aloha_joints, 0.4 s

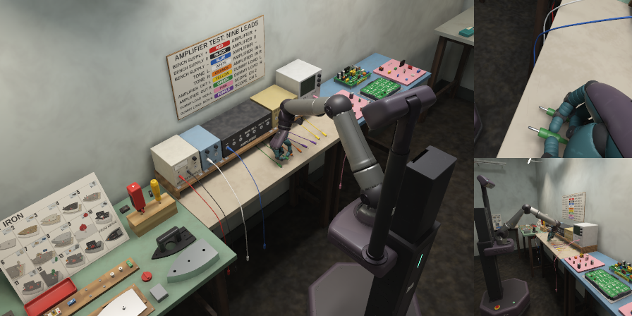R joints 13 48 4 70 25 83 -95, 544 -19 824, -35 -10 -93, 10 98 -15, 0, tips 18 34 107, 19 54 109, 7 44 66, -10 42 59, -22 41 53. Torso joints 546. Base. Camera -483 1051 2113, 60 -46 -65, -65 -76 -6
[0.236, 0.839, 0.065, 1.228, 0.434, 1.441, -1.658, 0.00, 0.018, 0.034, 0.107, 0.019, 0.054, 0.109, 0.007, 0.044, 0.066, -0.010, 0.042, 0.059, -0.022, 0.041, 0.053, 0.546, 0.000, 0.000, 0.000]

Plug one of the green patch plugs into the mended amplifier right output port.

[0.150, 0.722, 0.101, 1.213, 0.524, 1.487, -1.521, 0.00, 0.017, 0.036, 0.105, 0.020, 0.050, 0.106, 0.007, 0.044, 0.066, -0.010, 0.042, 0.060, -0.021, 0.041, 0.054, 0.547, 0.000, 0.000, 0.000]
